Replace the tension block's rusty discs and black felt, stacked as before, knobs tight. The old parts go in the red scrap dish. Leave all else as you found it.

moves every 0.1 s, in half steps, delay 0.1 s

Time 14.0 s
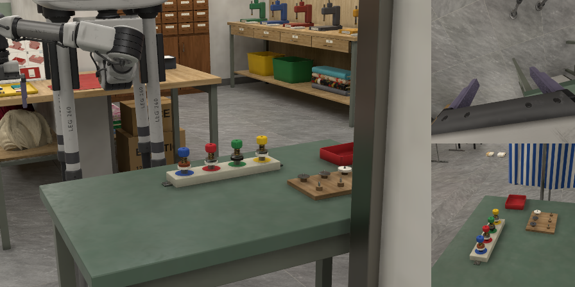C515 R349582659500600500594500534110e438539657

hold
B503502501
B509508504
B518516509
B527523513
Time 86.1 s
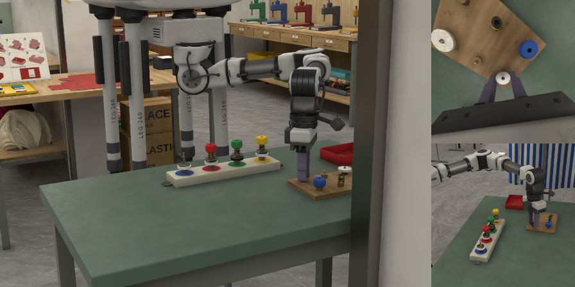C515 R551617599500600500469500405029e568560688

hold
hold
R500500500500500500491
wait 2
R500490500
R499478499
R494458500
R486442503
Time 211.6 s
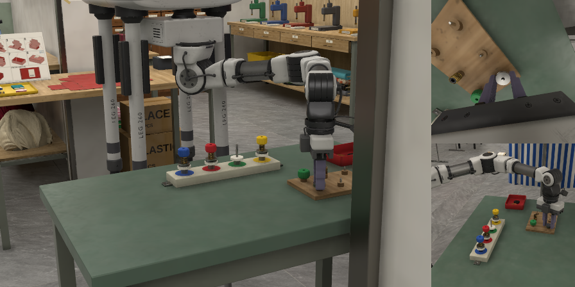C515 R557617583500600500496500400029e562559673

R491442511
R471432528
R452438546
R436460561
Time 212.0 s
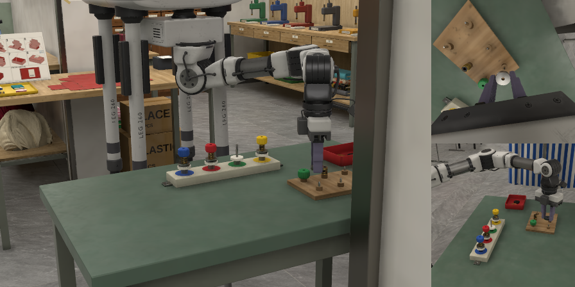C515 R555606585500600500496500400029e562555675

R428482569
R423496573
R422500575
R422502575
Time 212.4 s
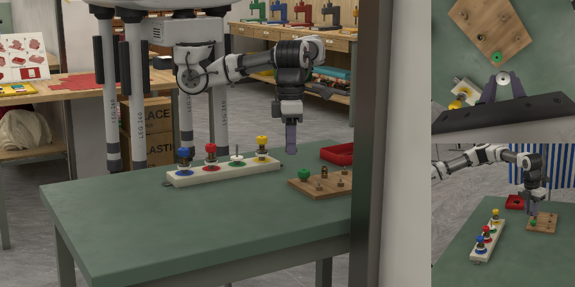C515 R540600599501600500496500400029e565550686

R423502573
R423502573e509500533
R423502573e508496531
R429502568e505492526
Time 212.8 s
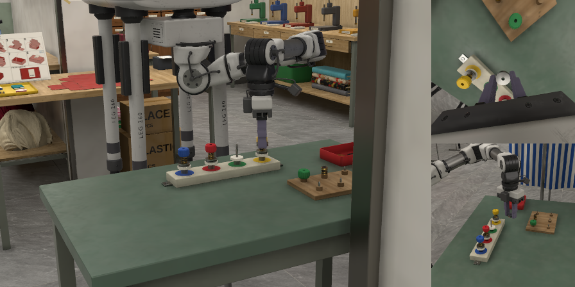C515 R524600614501600500496500400029e567548694

R439500558e502492517
R461504537
R481506518
R491506508
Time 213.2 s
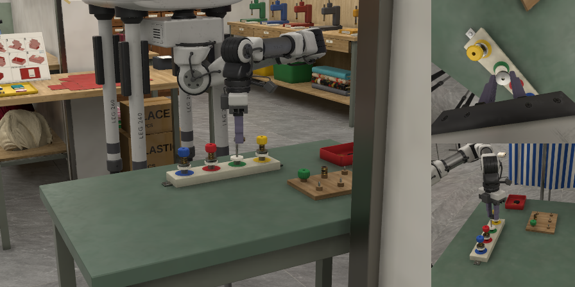C515 R512600626501600500496500400029e568547698

hold
hold
hold
hold
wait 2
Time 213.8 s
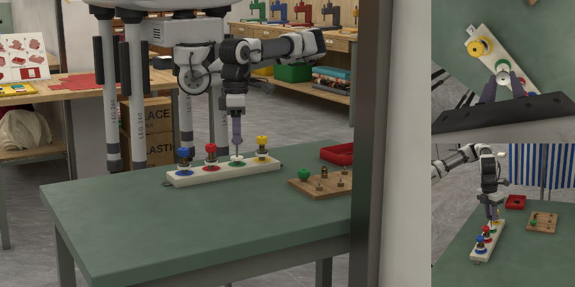C515 R511601627500600500496500400029e568547698

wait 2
R499506501
R499510501
R499512501
R500514500
R499520499
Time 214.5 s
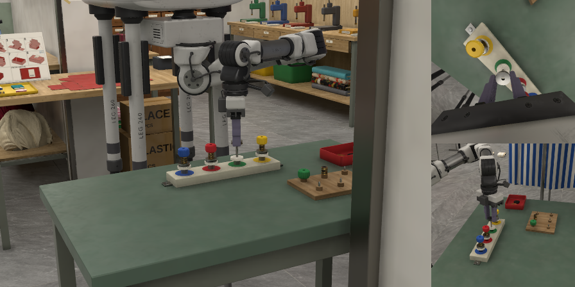C515 R511603628500600500496500400029e568548698

R499526499
R500532500
R501532501
R501536501
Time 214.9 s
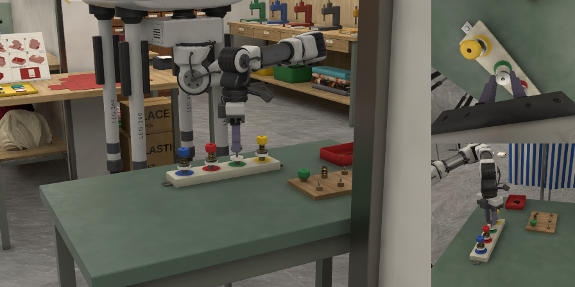C515 R511606627500600500496500400029e568549697

R500516500499500501510
hold
R500500500500500500500
hold
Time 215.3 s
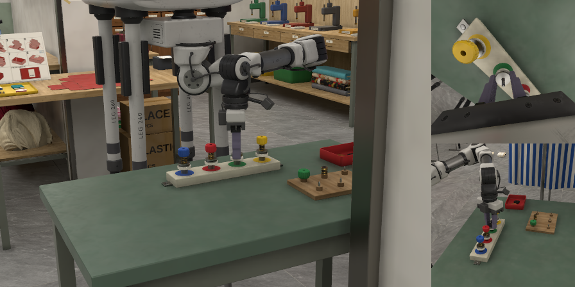C515 R511611628500600499496499400029e569551698

hold
hold
R500500500
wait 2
R500492500
R500480500
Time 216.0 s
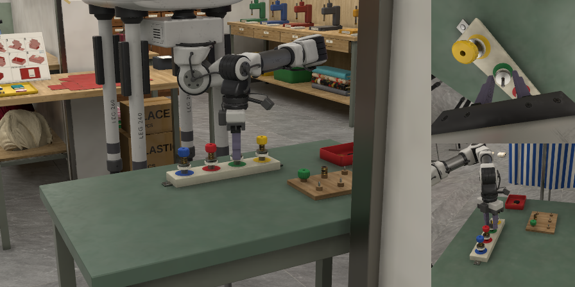C515 R511611628500600500496500400039e569551697

R500458500
R501444499500500500488
R511454495
R530472488
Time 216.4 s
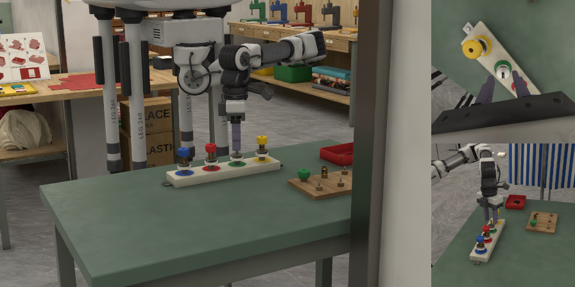C515 R511603627500600500496500400039e568547698

R556488477
R577496468e507514513
R590500461e507520507
R596500458
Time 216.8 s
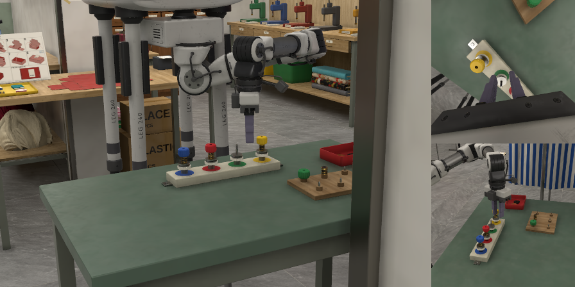C515 R522600623500600500496500400027e569548701

R598500458
R598502458
R597508457
R597518457
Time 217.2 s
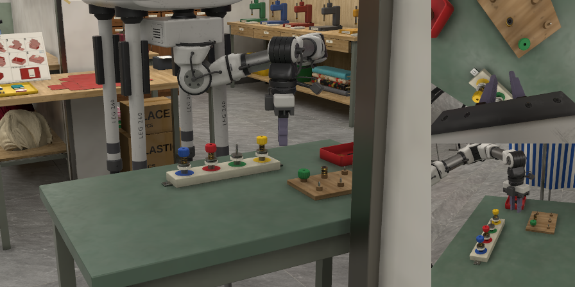C515 R542600614499600500496500400027e569551700

R588538462
R577552468
R550546477
R524528488
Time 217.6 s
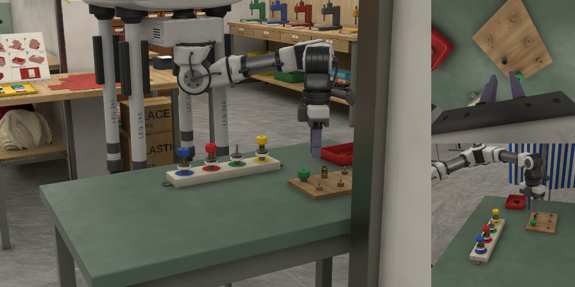C515 R561607606499600500496500400027e569555696

R509514495
hold
R501502499
hold
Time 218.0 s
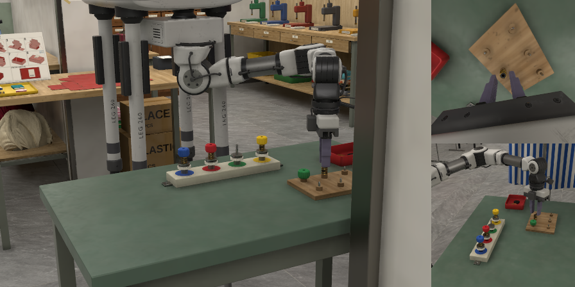C515 R564611605500600500496500400027e570557695

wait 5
R500512500
R499522501
R499526501
R500524500
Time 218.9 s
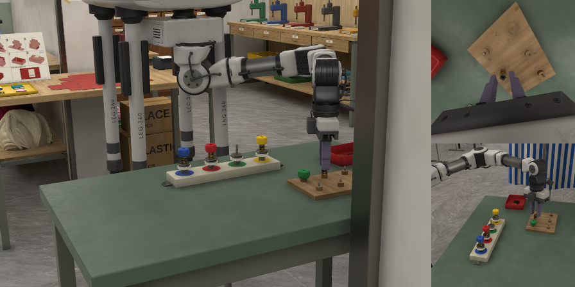C515 R564613605500600500496500400027e570558695

R500516500
hold
hold
R500500500500500500483
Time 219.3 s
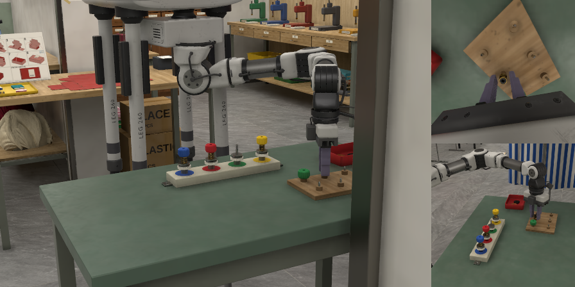C515 R564617605500600500496500400027e570560696

hold
hold
hold
hold
hold
